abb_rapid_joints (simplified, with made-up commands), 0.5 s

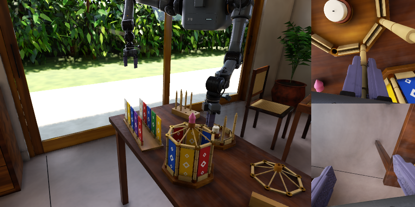R joints -44 114 2 122 -43 -6 129, 310 -435 303, 0 0 -100, 0 100 0, 94. L joints 14 3 8 71 -13 -85 -41, 509 308 132, 0 0 -100, 71 71 0, 11. Torso joints 658. Base. Camera 1378 627 600, -74 -56 -38, -61 79 1
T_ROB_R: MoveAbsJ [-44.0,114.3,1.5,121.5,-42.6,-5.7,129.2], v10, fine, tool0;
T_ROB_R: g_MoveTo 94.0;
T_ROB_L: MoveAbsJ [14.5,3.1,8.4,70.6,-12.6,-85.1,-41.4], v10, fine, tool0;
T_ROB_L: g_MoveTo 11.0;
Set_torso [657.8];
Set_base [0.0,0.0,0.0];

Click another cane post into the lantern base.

T_ROB_R: MoveAbsJ [-44.1,114.4,1.6,121.5,-42.6,-5.8,129.1], v10, fine, tool0;
T_ROB_L: MoveAbsJ [14.5,3.2,8.4,70.3,-12.6,-84.9,-41.4], v10, fine, tool0;
T_ROB_L: g_MoveTo 25.0;
